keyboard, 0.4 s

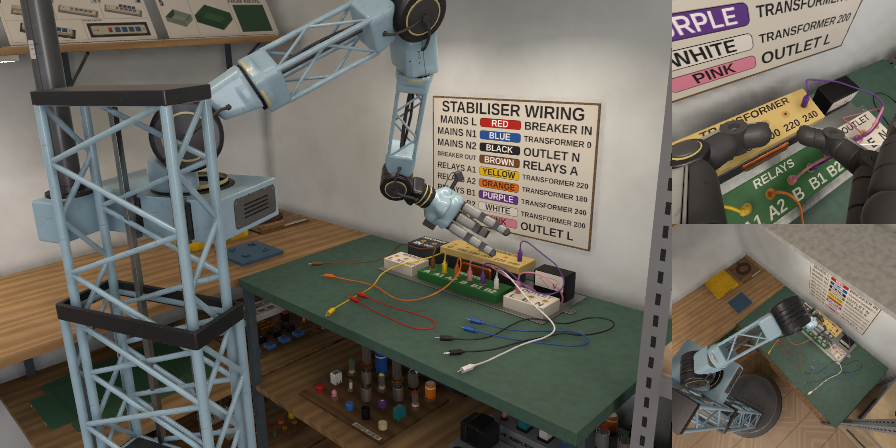R 361 508 1562, 81 57 14, 18 -2 -98, 26, tips 0 -25 158, 30 122 159, 0 23 160, -30 125 156. Camera 1505, -1 29 96, 100 5 0

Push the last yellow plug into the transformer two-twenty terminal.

> a80 f5 s26 i4 q13 j21
